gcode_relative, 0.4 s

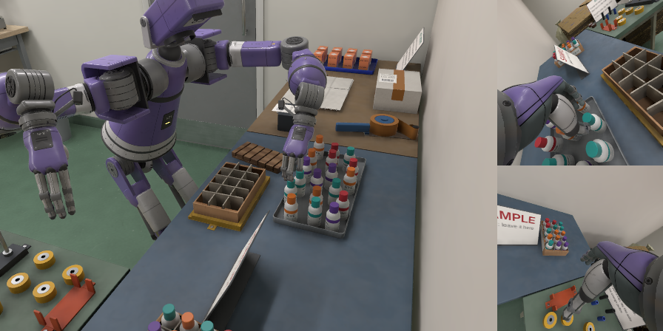R 330 -540 274, 0 0 -100, 86 -50 0, 96, tips 15 -12 123, 21 106 124, 4 106 125, -13 107 122. L 547 -5 118, 0 0 -100, -26 97 0, 37, tips 15 -21 124, 24 -73 126, 7 -73 125, -10 -40 66. Base. Camera 1017 -839 741, -51 68 -53, 81 59 -2

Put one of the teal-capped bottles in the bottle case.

T2 G91 G1 X-0.2 Y-0.1 Z-23.6 A0.0 B0.0 C0.0 S23.1
T2 M100 (thumb) -0.1 -7.6 0.1
T2 M100 (index) 0.0 10.3 0.1
T2 M100 (middle) 0.0 8.6 0.1
